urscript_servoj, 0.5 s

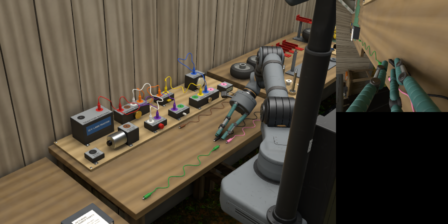R joints 53 -4 68 75 1 103 20, 448 -215 21, 0 83 -56, 87 -28 -41, 21. Torso joints 721. Base. Camera -398 932 937, 61 -61 -50, -70 -71 1
servoj([0.9236, -0.0707, 1.1914, 1.3164, 0.0157, 1.8026, 0.3575])
rq_move(214)
set_torso([0.721])
set_base([0.000, 0.000, 0.0000])

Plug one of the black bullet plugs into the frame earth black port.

servoj([0.9196, -0.0685, 1.1961, 1.3165, 0.0208, 1.7861, 0.3644])
rq_move(234)
set_base([0.000, 0.000, 0.0001])
